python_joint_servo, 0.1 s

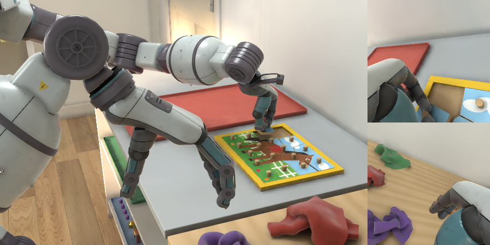R joints 63 54 -8 118 53 -98 27, 681 -397 264, 0 0 -100, 100 0 0, 119, tips 21 -14 152, 30 130 154, 6 130 155. L joints 83 38 -55 86 28 -105 101, 837 324 31, 0 -7 -100, -34 -94 7, 0, tips 24 -42 133, 27 -69 136, 9 -56 78. Torso joints 410. Base. Camera 787 -1026 654, -13 90 -41, 99 12 -4
right.servo_j([1.096, 0.937, -0.131, 2.068, 0.922, -1.707, 0.475])
right.gripper.move(0.119)
right.move_thumb(0.021, -0.014, 0.152)
right.move_index(0.030, 0.130, 0.154)
right.move_middle(0.006, 0.130, 0.155)
left.servo_j([1.453, 0.660, -0.955, 1.505, 0.492, -1.834, 1.764])
left.gripper.move(0.000)
left.move_thumb(0.024, -0.042, 0.133)
left.move_index(0.027, -0.069, 0.136)
left.move_middle(0.009, -0.056, 0.078)
torso.move(0.410)
base.move(0.000, 0.000, 0.000)

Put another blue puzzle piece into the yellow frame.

left.servo_j([1.453, 0.660, -0.956, 1.506, 0.492, -1.834, 1.763])
left.move_thumb(0.026, -0.047, 0.132)
left.move_index(0.028, -0.065, 0.133)
